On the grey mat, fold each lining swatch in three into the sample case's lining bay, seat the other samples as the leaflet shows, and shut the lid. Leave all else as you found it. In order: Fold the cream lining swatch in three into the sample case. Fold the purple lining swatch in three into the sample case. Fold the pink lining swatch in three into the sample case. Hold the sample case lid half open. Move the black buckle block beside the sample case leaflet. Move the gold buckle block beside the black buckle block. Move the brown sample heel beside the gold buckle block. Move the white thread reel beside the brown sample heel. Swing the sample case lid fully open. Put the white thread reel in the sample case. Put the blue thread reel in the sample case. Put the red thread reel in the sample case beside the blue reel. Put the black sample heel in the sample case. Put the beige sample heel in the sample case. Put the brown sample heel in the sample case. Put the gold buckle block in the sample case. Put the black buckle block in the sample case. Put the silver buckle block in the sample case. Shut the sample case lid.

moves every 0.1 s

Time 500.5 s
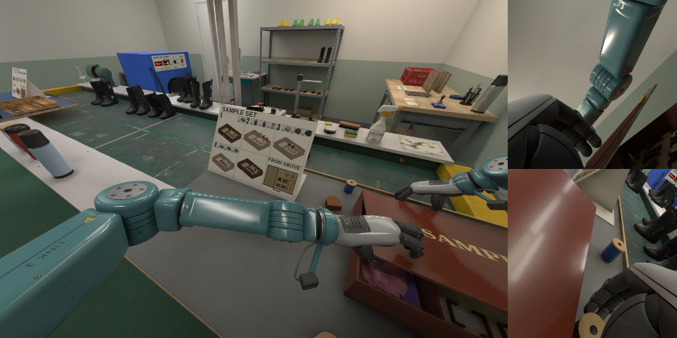C537 R631611341499600491432506573039t515521624i521573625m504576625e626555265 L568580290573568494432573506036t515478624i521427625m504427625e446562301 E500537

Rt500503500i500497500m500499500 Lt500499500
Rt500499500i500500501m500499500
Rt500501500i500499500
Rt500507499i500496499m500497500 Lt500499500
Rt500503500i500496500m500497500
Ri500498500m500495500
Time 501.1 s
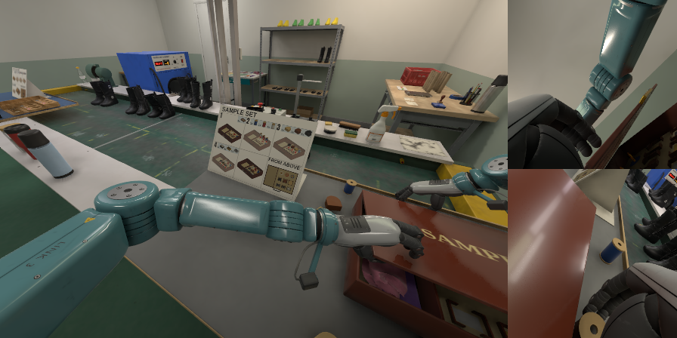C537 R631611341499600491432506573032t515525624i521570625m504573625e626555265 L568580290573568494432573506036t515478624i521427625m504427625e446562301 E500537

Rt500501500m500499500 Lt500499500
Rt501509498i500495498m500498499
Rt501515497i500491498m500496499
Rt501511497i500493498m500497499 Lt500499500
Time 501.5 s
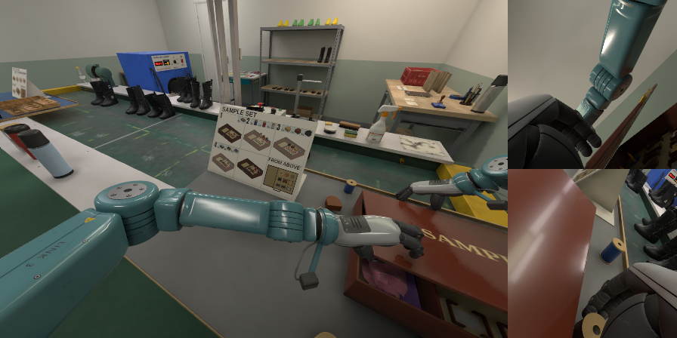C537 R631611341499600491432506573026t516528623i521568624m504571625e626555265 L568580290573568494432573506036t515479624i521427625m504427625e446562301 E500537

Ri500493499m500496499
Rt501510498i500492499m500495499
hold
Rt501511497i499492498 Lt500499500
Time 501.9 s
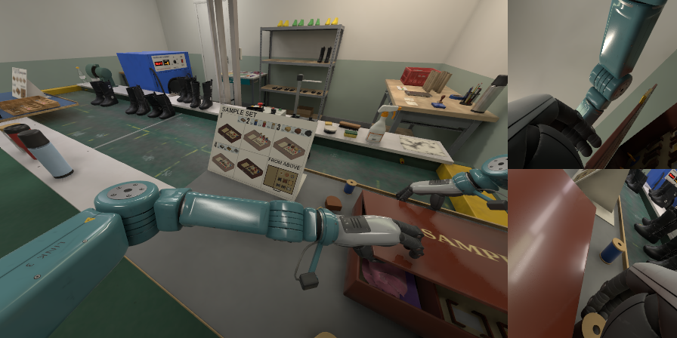C537 R631611341499600491432506573025t515528624i522566625m504569625e626555265 L568580290573568494432573506036t515479624i521427625m504427625e446562301 E500537

Rt501513497i499491498m500495499
Rt501514497
hold
Rt501514496i500491497
Rm501495498
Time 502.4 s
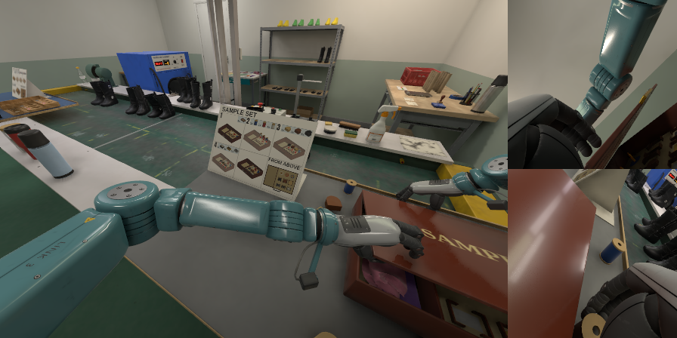C537 R631611341499600491432506573024t515529624i521566625m504569625e626555265 L568580290573568494432573506036t515479624i521427625m504427625e446562301 E500537

hold
hold
R500490500
R500479500
